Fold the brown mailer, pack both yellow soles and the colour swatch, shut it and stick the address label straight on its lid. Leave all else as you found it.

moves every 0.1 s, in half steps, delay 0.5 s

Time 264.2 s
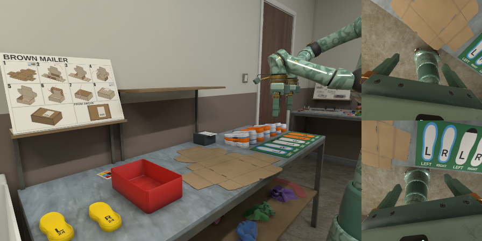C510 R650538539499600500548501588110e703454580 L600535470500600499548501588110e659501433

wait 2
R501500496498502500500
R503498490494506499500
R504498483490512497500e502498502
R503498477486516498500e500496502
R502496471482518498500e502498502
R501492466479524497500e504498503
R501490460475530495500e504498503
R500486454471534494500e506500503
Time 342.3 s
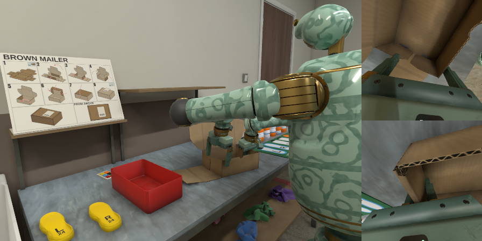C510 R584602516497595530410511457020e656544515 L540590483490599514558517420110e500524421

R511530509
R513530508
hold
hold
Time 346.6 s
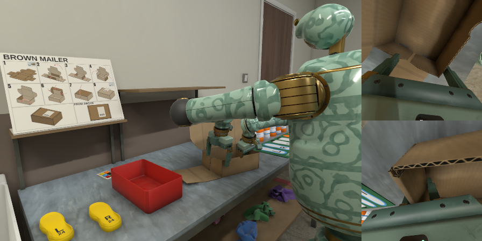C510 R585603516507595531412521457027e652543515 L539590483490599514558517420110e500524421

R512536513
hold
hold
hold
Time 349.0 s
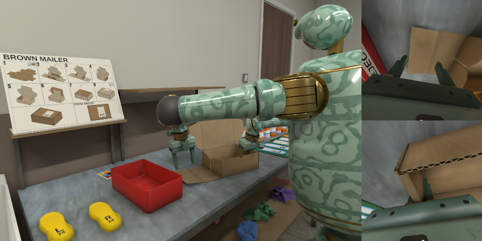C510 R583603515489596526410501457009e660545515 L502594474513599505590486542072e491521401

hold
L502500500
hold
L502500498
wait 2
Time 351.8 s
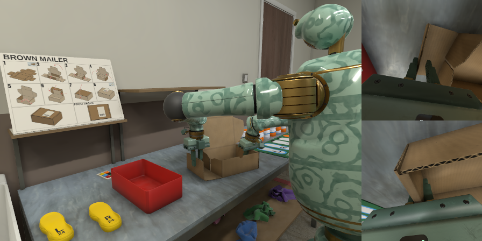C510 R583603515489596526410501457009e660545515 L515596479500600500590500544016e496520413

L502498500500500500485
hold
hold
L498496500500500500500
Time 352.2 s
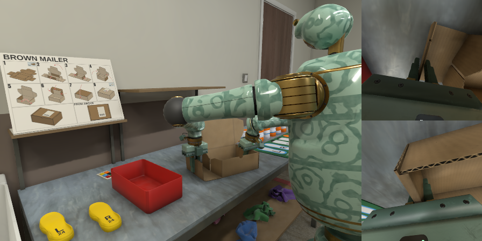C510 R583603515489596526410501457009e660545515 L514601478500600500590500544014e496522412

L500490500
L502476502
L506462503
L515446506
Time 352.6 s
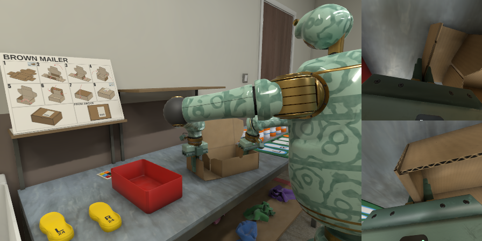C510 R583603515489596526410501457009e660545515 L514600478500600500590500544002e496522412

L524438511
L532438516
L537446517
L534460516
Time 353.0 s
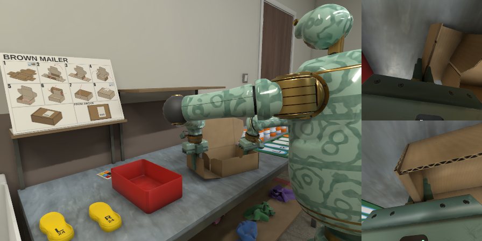C510 R583603515489596526410501457009e660545515 L515594479500600500590500543002e495520412

L526472511
L513482506
hold
hold
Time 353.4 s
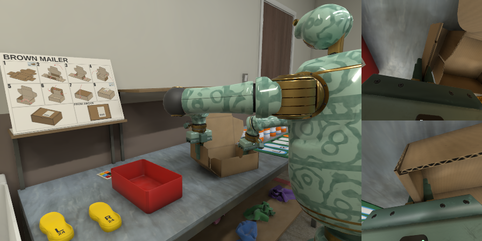C510 R582603515487596525410499457009e660545515 L522583482500600500590500543002e496513416

hold
L521498505500510498518
L540498511500526500540
L551500503498556500539
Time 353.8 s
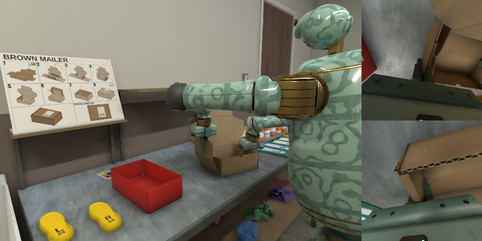C510 R582602515486596525410498457009e661545515 L524581484500600500590500543002e497511418

L553502489500584500540
L546504468500602500536
L532504455500606500527
L515506458503588504500
L500508468507566509500
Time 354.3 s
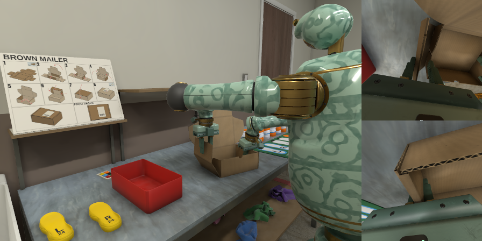C510 R583603515489596526409501458009e660545515 L530580485500600500595500530055e499512421

L493510475508556511500
L489510477510558511500
L479514477518576514500
L467516476528596516500
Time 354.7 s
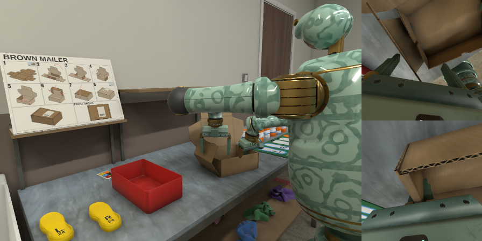C510 R583603515489596526409501458009e660545515 L538581477499600501588502452110e498516418

L460514485532602512500
L461512497533598508500
L469510512533588502500
L481506527532578498488
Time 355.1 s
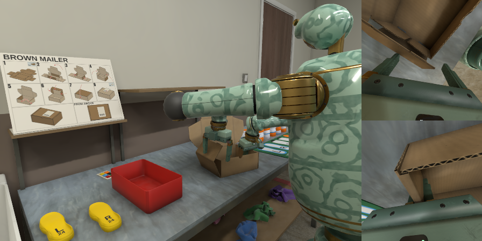C510 R583603515489596526409501458009e660545515 L535583472493599513555515418110e494521409

L504500542531568492500
L527498549531560490474
L539496549529554490500
L540496545527552492474
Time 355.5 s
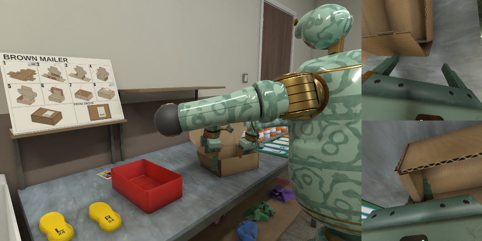C510 R583603515489596526409501458009e660545515 L527586471506592538488538408110e490527387

L537498537520548501500
L534504528513540510500
L522502517507524509500
L509502507503510504500
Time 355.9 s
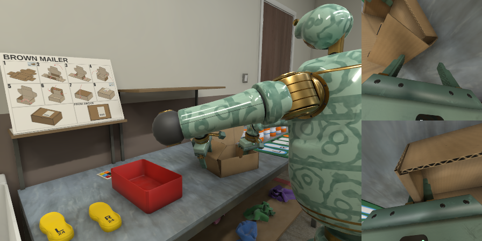C510 R583603515489596526409501458009e660545515 L531586481533581548454558433082e491531386

hold
hold
L508510511497514523497
L513520520494526543500
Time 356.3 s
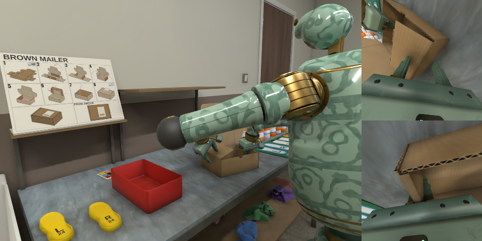C510 R583603515489596526409501458009e660545515 L537586487545577546437564455056e493535393

L513530519488524558500e515476583
L508536511485512567500
L503538506484498565500
L498538502485490556493
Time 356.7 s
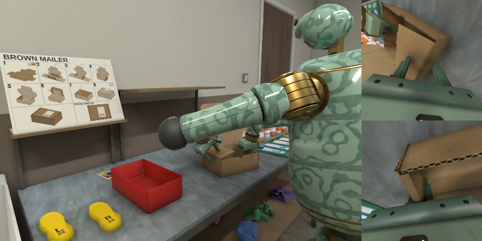C510 R583603515489596526409501458009e660545515 L538586487544577545435562457057e493534396

L490534499491490538500
L483532496494494517490
L479528493497498504485
L483524496500500500481
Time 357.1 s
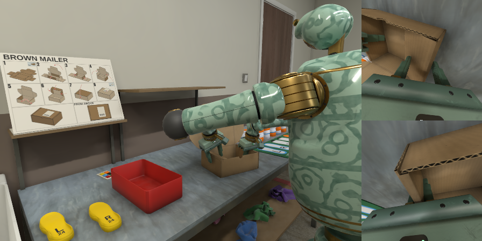C510 R583603515489596526409501458009e660545515 L540592490512594532410524464054e498530413

L485522496
L494522499500500500492
L494520499
L498516500
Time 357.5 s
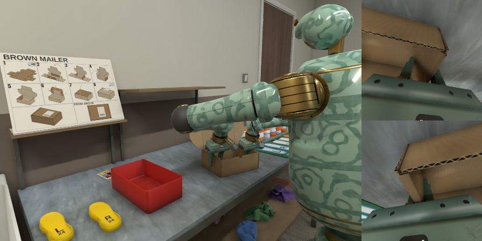C510 R583603515489596526409501458009e660545515 L537599490488596526409500458033e501530419

hold
hold
hold
hold
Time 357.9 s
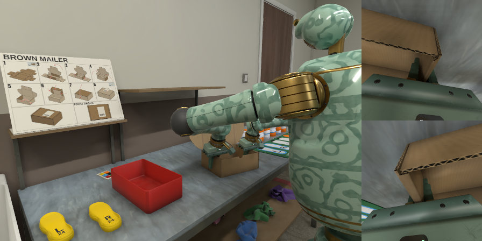C510 R583603515489596526409501458009e660545515 L535602489488596526409500458014e501532418

hold
hold
L500508500500500500500
L500508500498500502500
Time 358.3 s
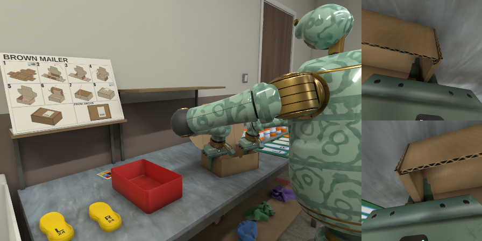C510 R583603515489596526409501458009e660545515 L535602489488596526409500458013e501532418

L496510501497500506500
L494510499497500510503
L490510497496500513500
L490508497496498515503
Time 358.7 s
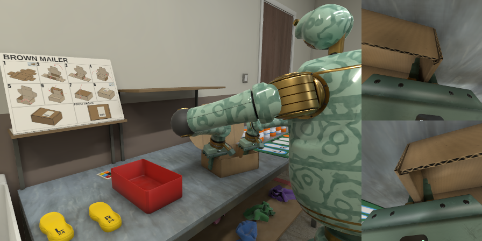C510 R583603515489596526409501458009e660545515 L535602489488596526409500458013e501532418

L487508496496498515500
L487510496496498515503
L487510496496498515500
L487512496496500515500
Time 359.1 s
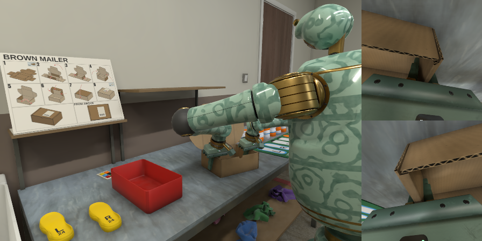C510 R583603515489596526409501458009e660545515 L534603489484596524409495459016e502531420

L485518496498498514500
L485522494498496512500
L485528494
L485532494
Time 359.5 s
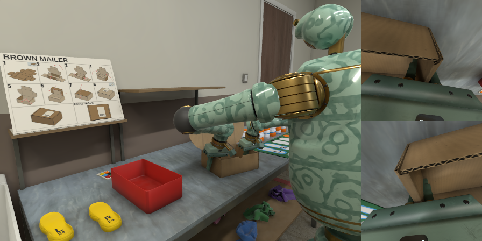C510 R583603515489596526409501458009e660545515 L533603488475595519410484459023e504530423

L485532494501498506500
L485536496
hold
hold
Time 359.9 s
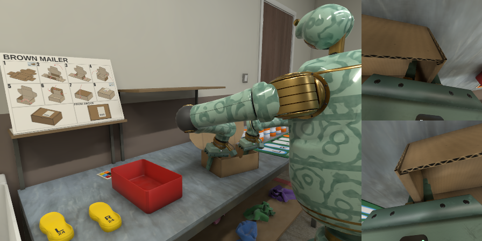C510 R583603515489596526409501458009e660545515 L533603488471594517411480460024e505531425

R500500502504500497517 L494516497508498499503
R498496500504500499519 L504498497511496489504
R497480496502500500500 L510476497512498484500
R499460492498500500500 L511452494512500482500
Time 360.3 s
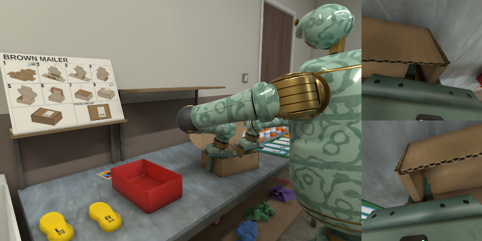C510 R583603515489596526409501458009e660545515 L533604488472595516410480460023e505531425

R502444488494500499500 L513438494508500483500
R504436485492500497500 L511436492502500484500
R506430483489500495500 L508432487492500487500
R507426479487500494500 L510426481487500492500
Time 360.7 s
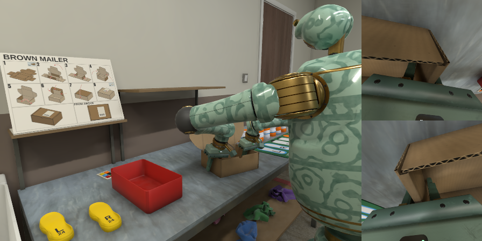C510 R583602515489596526409501458028e660545516 L534603488478596518410487458027e503531422

R510434481487500494500 L510436481487500494500
R508450485487500494500 L510450483489500495500
R505472489 L505472489494500497500
hold
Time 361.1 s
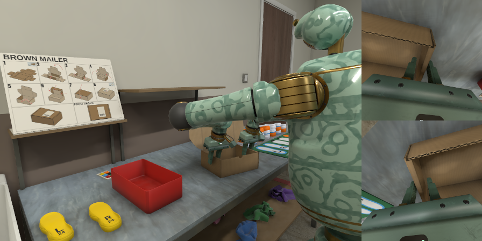C510 R583590512490597521409500458028e659536519 L536591486490597521409500458027e498523418

hold
L502500500
hold
hold
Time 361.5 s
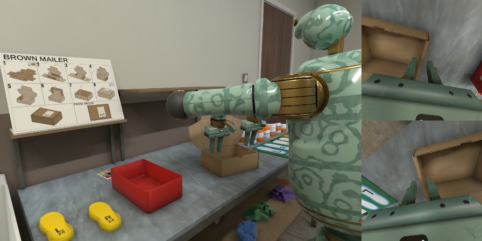C510 R585577509494599513409500458028e658528521 L538578483494599514409500458027e498516418

hold
R502500498
hold
hold
